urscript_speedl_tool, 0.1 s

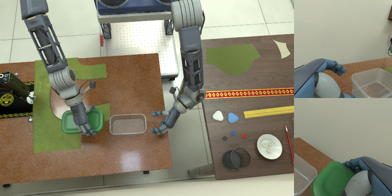R -200 893 218, 36 93 -8, 4 -10 -99, 81, tips 14 -18 99, 19 89 104, 4 87 106, -10 87 103. L 51 949 230, -86 51 -4, 2 11 99, 57, tips 13 -6 105, 20 -73 106, 5 -77 105, -8 -34 56. Camera 1026, 2 94 34, 100 -2 0

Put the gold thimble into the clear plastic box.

speedl(in_tool([0.000, 0.000, 0.000, 0.00, 0.00, 0.00]), a=5) # right
rq_move(5) # right
set_thumb([0.000, 0.000, 0.000]) # right
set_index([0.000, 0.000, 0.000]) # right
set_middle([0.000, 0.000, 0.000]) # right
set_ring([0.000, 0.000, 0.000]) # right
speedl(in_tool([-0.014, 0.001, -0.009, -0.17, -0.51, 0.46]), a=5) # left
rq_move(120) # left
set_thumb([0.000, -0.026, 0.001]) # left
set_index([0.000, -0.035, 0.001]) # left
set_middle([0.000, 0.024, 0.004]) # left
set_ring([0.000, 0.000, 0.000]) # left
